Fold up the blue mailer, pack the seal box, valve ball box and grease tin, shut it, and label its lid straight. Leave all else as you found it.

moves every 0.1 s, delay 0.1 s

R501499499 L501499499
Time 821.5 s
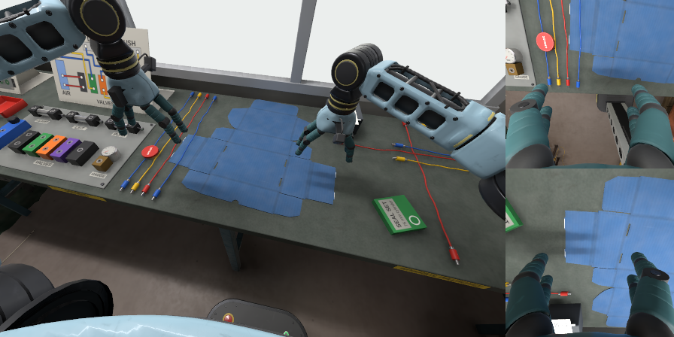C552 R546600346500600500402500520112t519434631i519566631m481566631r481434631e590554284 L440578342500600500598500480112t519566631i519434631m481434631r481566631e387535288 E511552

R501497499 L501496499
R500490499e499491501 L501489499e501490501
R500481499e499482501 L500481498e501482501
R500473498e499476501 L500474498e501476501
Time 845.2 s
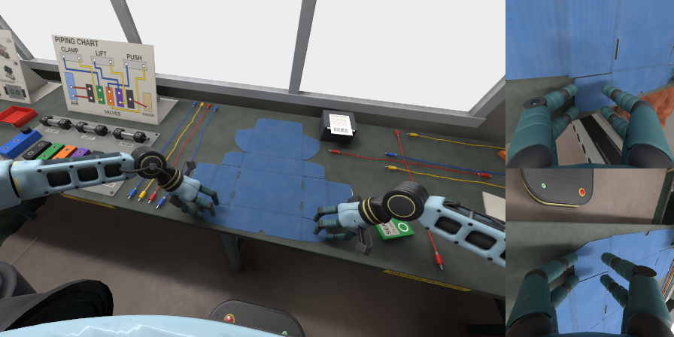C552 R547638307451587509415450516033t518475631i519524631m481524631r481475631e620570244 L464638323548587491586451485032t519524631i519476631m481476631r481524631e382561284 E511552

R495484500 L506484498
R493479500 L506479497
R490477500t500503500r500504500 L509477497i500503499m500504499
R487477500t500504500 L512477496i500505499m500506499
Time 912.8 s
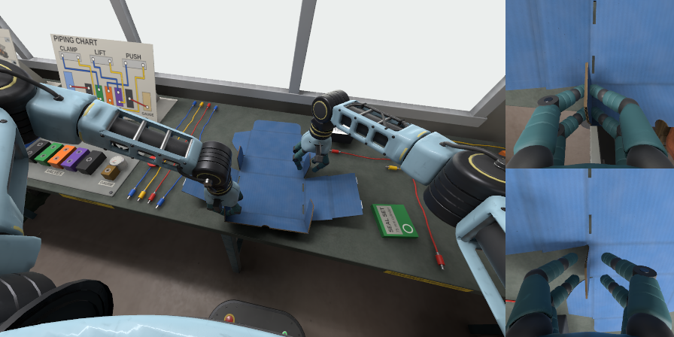C552 R543630358496600501401496515032t519476631i519524631m481524631r481476631e577562289 L479630320502599512599500485000t519506630i519492631m481494630r481508630e411539309 E511552

Lt500504500i500496500m500496500r500504500
Lt500511500i500490500m500489500r500511500
Lt500517500i500484500m500483500r500516500
Lt500513500i500488500m500486500r500511500
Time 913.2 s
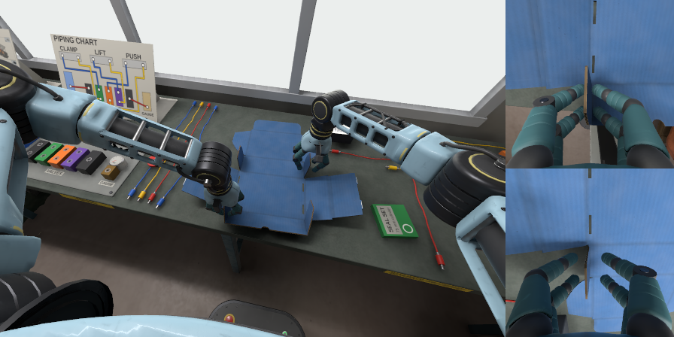C552 R543630358496600501401496515032t519476631i519524631m481524631r481476631e577562289 L479630320502599512599500485007t519511630i519487631m481490631r481513630e411539309 E511552

Lt500507500i500494500m500492500r500506500
hold
hold
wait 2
L501496508498501498500
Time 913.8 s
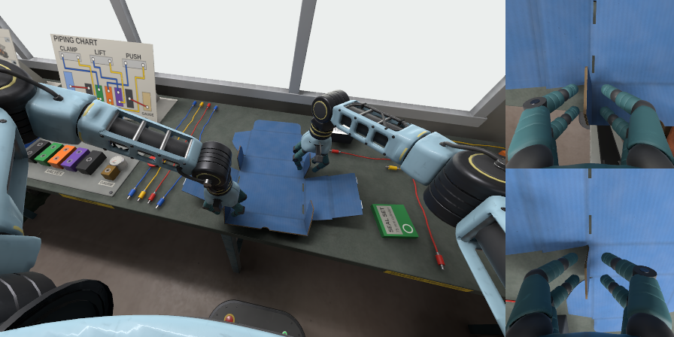C552 R543630358496600501401496515032t519476631i519524631m481524631r481476631e577562289 L479630320502599512599500485031t519523631i519476631m481477631r481523631e411539309 E511552

L503492524495501494500
L505488538493501490500
L505486545491500488500
L511488539491501487500
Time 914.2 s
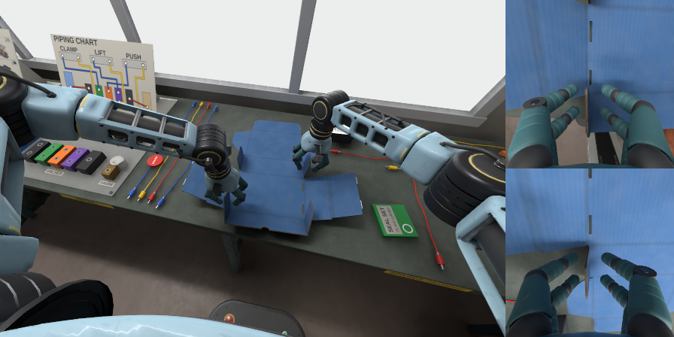C552 R543630358496600501401496515032t519476631i519524631m481524631r481476631e577562289 L481627329510599505598491484031t519523631i519476631m481477631r481524631e409540308 E511552

L520492528493501485500
L532498512495500483500
L543503498497500482500e511513507
L550507488497500481500
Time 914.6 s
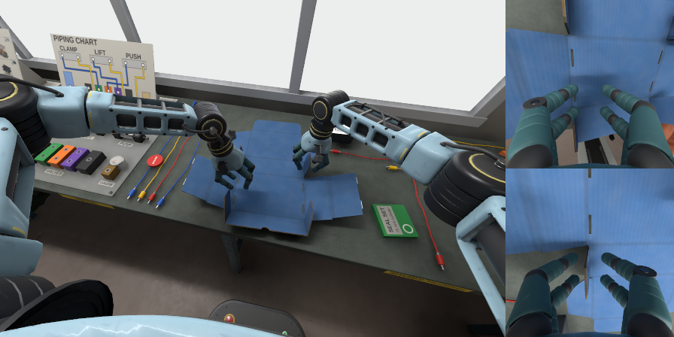C552 R543630358496600501401496515032t519476631i519524631m481524631r481476631e577562289 L490625338528596495595471485031t519523631i519476631m481476631r481524631e409544309 E511552

L554509484498500480500
L550511481498500479500
L543515478498499479500
L532519478497499481500
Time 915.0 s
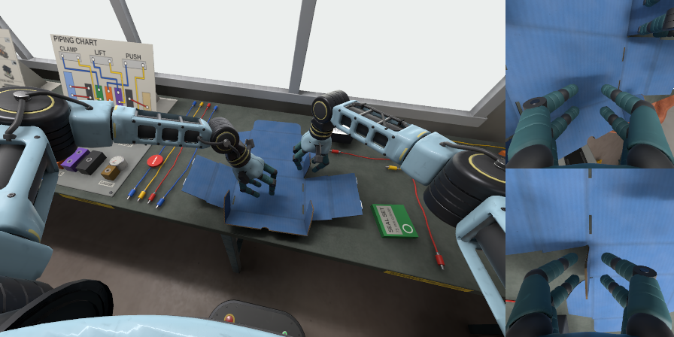C552 R543630358496600501401496515032t519476631i519524631m481524631r481476631e577562289 L508629333550586492585449486031t519523631i519476631m481476631r481524631e414551312 E511552

L521521480498500484500
L512521485499500488500
L506520490
L502515494
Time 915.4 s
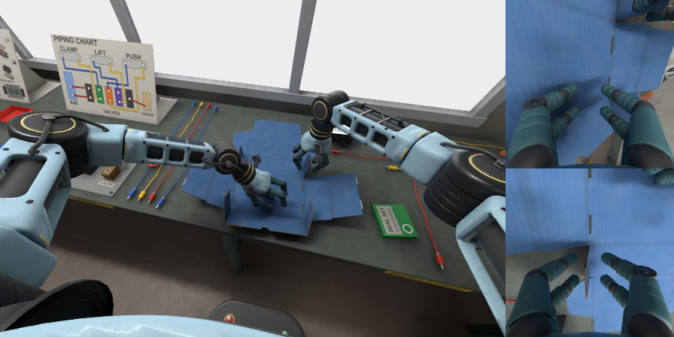C552 R543630358496600501401496515032t519476631i519524631m481524631r481476631e577562289 L516636327565575490575434488031t519523631i519476631m481476631r481524631e415561311 E511552

hold
Li500495501m500495501
Li500493502m500493502
Li500491503m500491503
Li500490503m500490503
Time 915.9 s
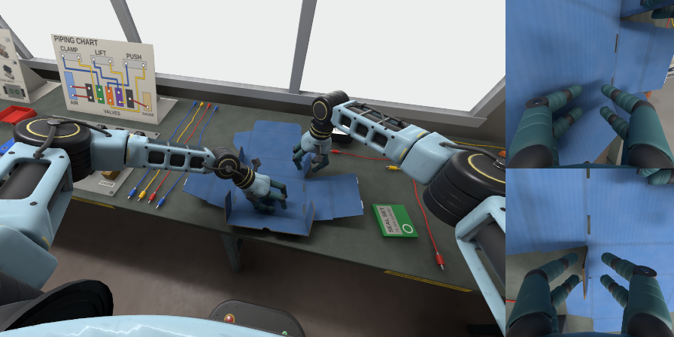C552 R543630359496600501401496515032t519476631i519524631m481524631r481476631e577562289 L516638327566575491574434488025t519523631i519482629m481482629r481524631e415563311 E511552

Rm500491501r500509501 Li500489503m500489503
Rm500483495r500517495 Li500488503m500488504
Rm500483494r500517494 Li500487503m500487504
Rm500483493r500517493 Li500486503m500486503
Rm500484492r500516492 Li500485503m500485504
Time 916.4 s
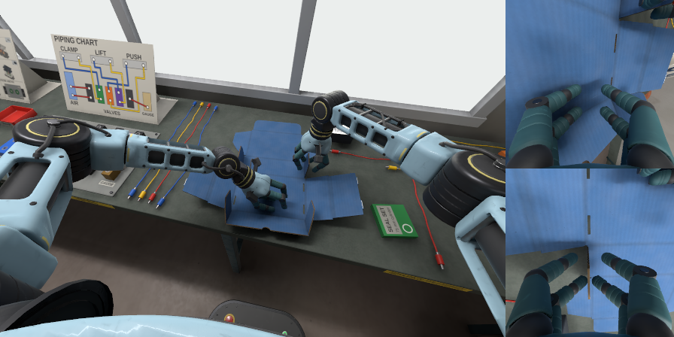C552 R543630359496600501401496515032t519476631i519524631m481509627r481491627e577562289 L516638327566575490574433488027t519523631i519481630m481481630r481524631e415563311 E511552

Rm500485491r500515491 Li500485503m500484504
Rm500485491r500515491 Li500484503
L501506497i500483503m500483503
Lm500482503
Li500482502
Lm500481502
Li500481502m500480502
Li500480502m500480502
Lm500479502
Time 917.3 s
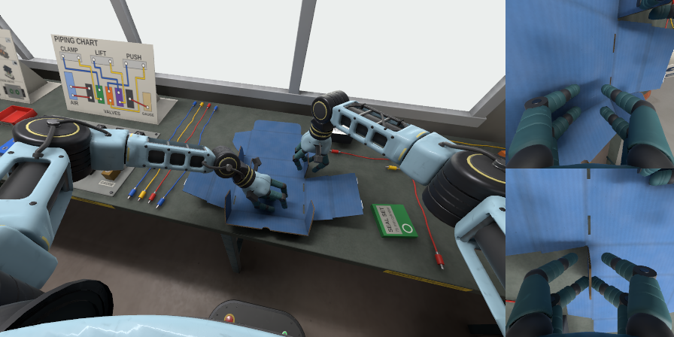C552 R543630359496600501401496515032t519476631i519524631m481507626r481493627e577563290 L517637328566575490574433488028t519523631i519479630m481479630r481524631e415563311 E511552

R500498496 Li500480502
R500494489 L500508497i500480502m500479502
R500492484 Li500479502
R499493480 Lm500478502
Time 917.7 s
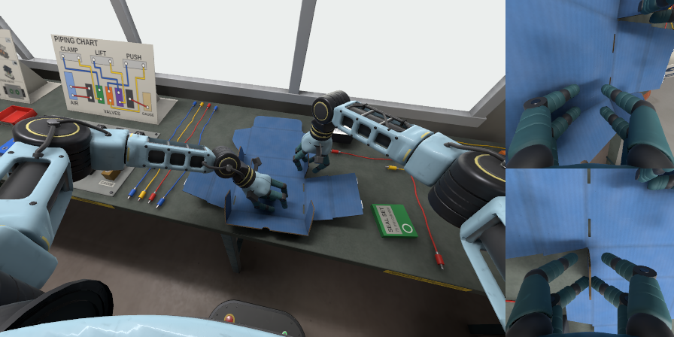C552 R543629357496600501401496515032t519476631i519524631m481507626r481493627e579562289 L517637328566574490574433488029t519523631i519478630m481478630r481524631e415563311 E511552

R498495479 Lm500477503
R497497479 Li500478503
R497499479 Lm500476503
R497501478e512496495 Li500477503
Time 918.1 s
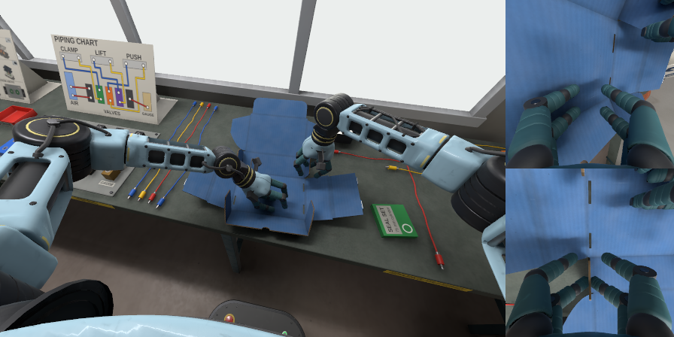C552 R542627350496600502401496515032t519476631i519524631m481507626r481493627e586561286 L517637327566574490574433488029t519523631i519478630m481478630r481524631e415563311 E511552

R497503478e511497495 Li500477502m500476503
R497505479e510501494 Li500477502m500476503
R497508481e508503495 Li500477502m500475503
R498510481e507506495 Li500476502
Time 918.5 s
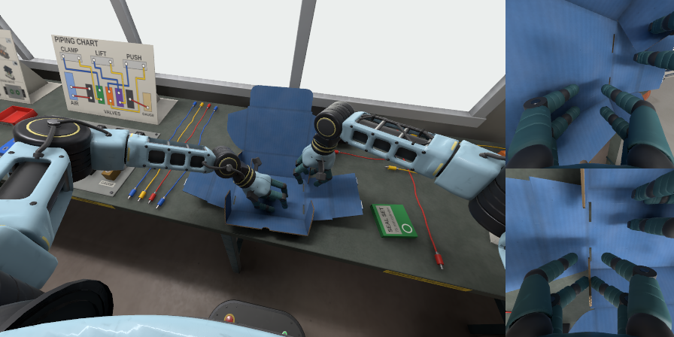C552 R541628343496600502401496515032t519476631i519524631m481507626r481493626e591561284 L517637328566574490574433488030t519523631i519477631m481478631r481524631e415563312 E511552

R498512482e506505496 Lm500475502
R498514484
R498516485 Lm500474502
R498517487 Li500476502
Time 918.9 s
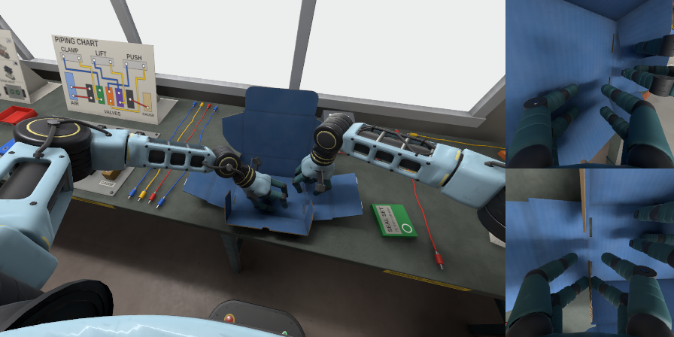C552 R540632337496600502401496515032t519476631i519524631m481507626r481493626e594562282 L517637328566574490574433488030t519523631i519477631m481477631r481524631e415563312 E511552

R499515490
Li500475501
hold
Lm500473501
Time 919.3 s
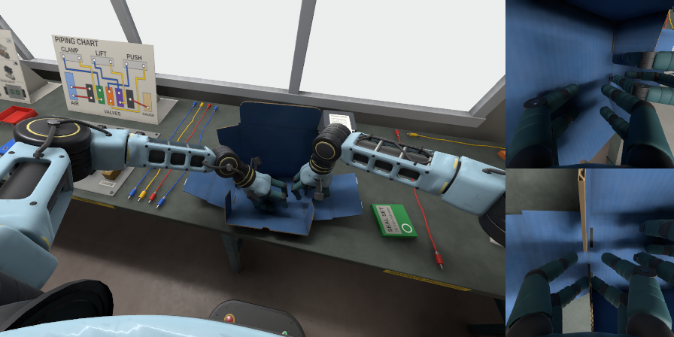C552 R540636335496600502401496515032t519476631i519524631m481507626r481493626e595564281 L517637328566574490574433488030t519523631i519477631m481477631r481524631e415563312 E511552

hold
Li500475501
L499503497
L498490495500500501500i500475501
L492478495502500504500
L483470496506500508500i500482500e490467499
Re498501501 L477467498509499512500i500502500m500499500e489459497
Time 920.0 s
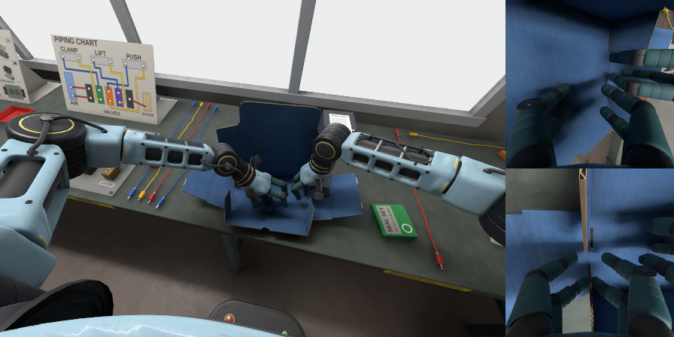C552 R540635334496600502401496515032t519476631i519524631m481507626r481494626e595564280 L516633327565576491575435488047t519523631i519460633m481460633r481524631e413560311 E511552

R500503498 L473468499511499515500i500518499m500518499e488458495
L472472497512498516500i500520499m500522499e492463494
L472477494512498517500i500515499m500517499
L474483490512497517500i500508499m500509499
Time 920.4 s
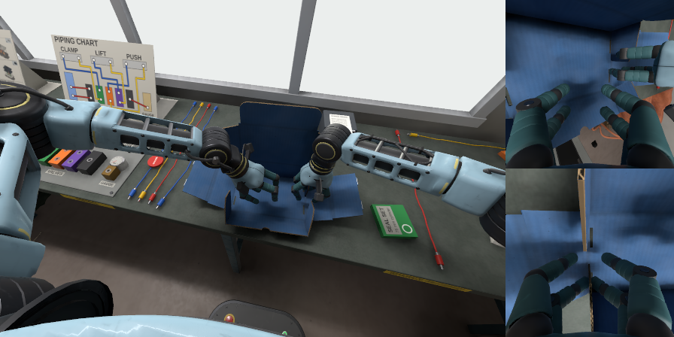C552 R540636334496600502401496515032t519476631i519524631m481507626r481493626e595564280 L508624327554584501583447482043t519523631i519464632m481463632r481524631e409546309 E511552

L475488488511496518500
L477491486511495518500
L477493485512495518500
L477493485512495518500m500501500
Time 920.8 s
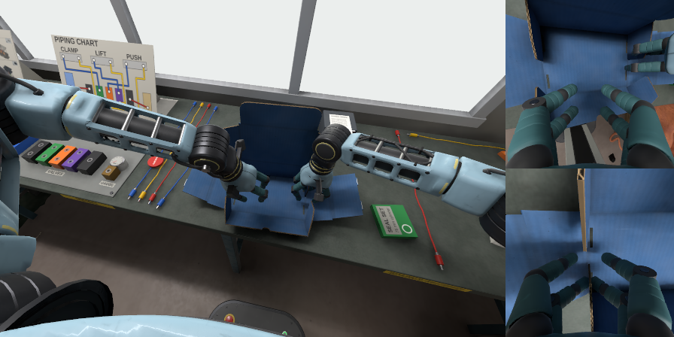C552 R540636334496600502401496515032t519476631i519524631m481507626r481493626e595564280 L497618324533593517593471480032t519523631i519475631m481475631r481524631e408538308 E511552

L477493485512495517500e517481502
L473496486511496515500
L466502486508497512500
L468505488505497508500
